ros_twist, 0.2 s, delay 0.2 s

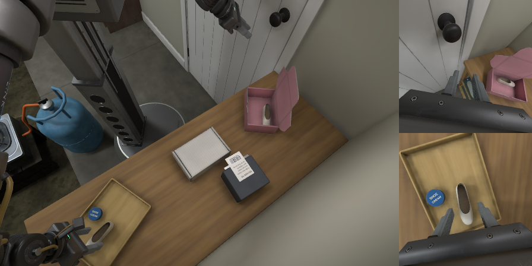R 15 -639 49, 27 10 -96, 78 -61 16, 56. L 496 86 214, 75 4 -66, 6 -100 1, 30. Base. Camera 329 -600 767, 0 42 -91, 100 4 2

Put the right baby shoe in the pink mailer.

right_twist: {linear: {x: 0.002, y: 0.002, z: -0.005}, angular: {x: 0.00, y: 0.00, z: 0.00}}
right_gripper: {position: 0.056}
left_twist: {linear: {x: 0.000, y: 0.000, z: 0.000}, angular: {x: 0.00, y: 0.00, z: 0.00}}
left_gripper: {position: 0.030}
cmd_vel: {linear: {x: 0.000, y: 0.000}, angular: {z: 0.00}}
